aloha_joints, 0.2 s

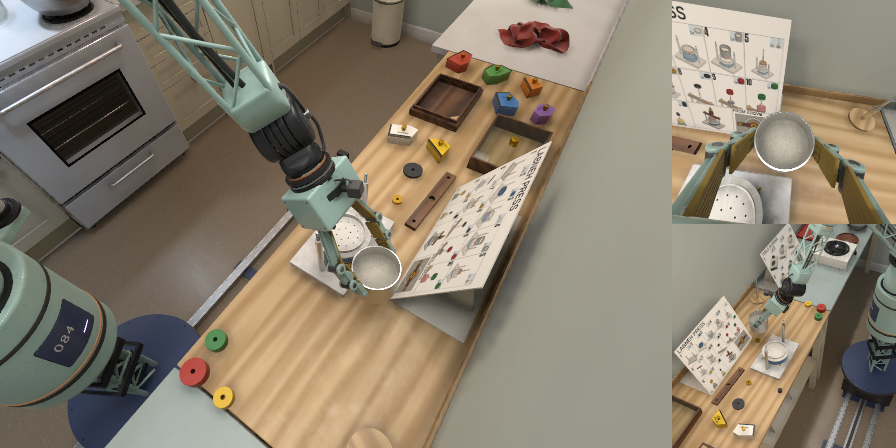R joints -21 40 117 -89 26 -45, 822 144 963, 48 -28 -83, -50 -87 1, 104. Torso joints 161. Base. Camera 788 -197 1626, -6 55 -83, 100 6 -3
[-0.363, 0.692, 2.049, -1.559, 0.451, -0.792, 0.59, 0.161, 0.000, 0.000, 0.000]

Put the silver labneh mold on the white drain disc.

[-0.428, 0.663, 2.024, -1.428, 0.479, -0.880, 0.54, 0.161, 0.000, 0.000, 0.000]
